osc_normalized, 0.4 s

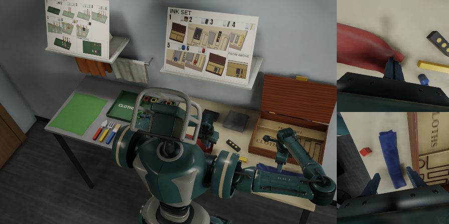R 336 -381 112, 0 0 -100, 100 0 0, 73. L 368 -5 44, 0 5 -100, -5 -100 -5, 2. Base. Camera -568 -419 1512, 56 36 -75, 39 -91 -15

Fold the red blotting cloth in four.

[0.000, 0.000, 0.000, 0.000, 0.000, 0.000, -0.32, -0.006, 0.010, -0.042, 0.000, 0.000, 0.007, 1.00, 0.000, 0.000, 0.000]
